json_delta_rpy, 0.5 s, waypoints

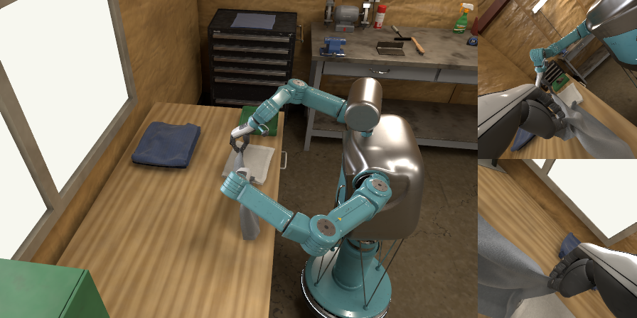R 593 -55 1009, 0 0 -100, 100 4 0, 0, tips 16 40 124, 20 55 125, 5 55 125. L 528 249 1072, 1 -26 -97, -3 97 -26, 0, tips 16 -42 123, 21 -58 126, 3 -53 124. Base. Camera 409 1161 1979, 12 -76 -64, -99 -16 1

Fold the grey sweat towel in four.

{"right": {"position": {"x": -45.5, "y": -11.9, "z": 30.2}, "rotation": {"roll": -0.2, "pitch": 0.4, "yaw": -2.0}, "thumb": {"thumb_x": 5.0, "thumb_y": 35.4, "thumb_z": -19.6}, "index": {"index_x": -0.9, "index_y": -25.6, "index_z": -13.1}, "middle": {"middle_x": -0.1, "middle_y": -12.7, "middle_z": -6.4}}, "left": {"position": {"x": 1.3, "y": 1.3, "z": -1.3}, "rotation": {"roll": 2.5, "pitch": 0.4, "yaw": 0.1}, "thumb": {"thumb_x": 4.6, "thumb_y": -33.2, "thumb_z": -19.1}, "index": {"index_x": -1.6, "index_y": 27.3, "index_z": -13.8}, "middle": {"middle_x": 2.0, "middle_y": 10.1, "middle_z": -5.7}}, "base": {"forward": 0.1, "left": 0.2, "turn_left": 0.0}}
